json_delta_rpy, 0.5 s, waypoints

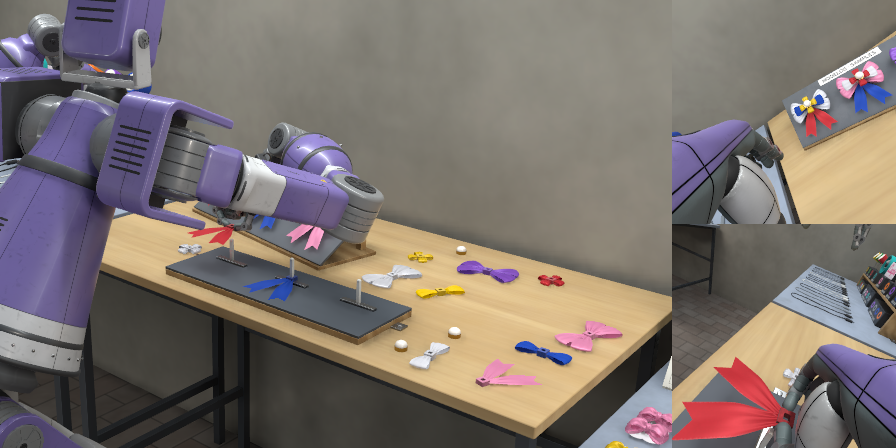R 431 43 80, -22 0 -97, 1 100 0, 5, tips 17 31 106, 18 59 108, 6 44 72, -10 40 65. L 388 381 249, 0 0 -100, -100 0 0, 96, tips 15 12 123, 21 -106 124, 4 -106 125, -13 -107 122. Base. Camera -835 -1191 690, 75 58 -32, 62 -79 3

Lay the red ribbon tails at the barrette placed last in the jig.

{"right": {"position": {"x": -6.5, "y": -4.9, "z": -16.8}, "rotation": {"roll": 0.0, "pitch": 0.0, "yaw": -0.5}, "thumb": {"thumb_x": 0.0, "thumb_y": 0.3, "thumb_z": -0.2}, "index": {"index_x": -0.1, "index_y": -0.9, "index_z": 0.1}, "middle": {"middle_x": -0.1, "middle_y": 0.0, "middle_z": -0.1}, "ring": {"ring_x": 0.0, "ring_y": 0.8, "ring_z": 0.3}}, "left": {"position": {"x": -0.1, "y": -0.1, "z": -0.1}}}
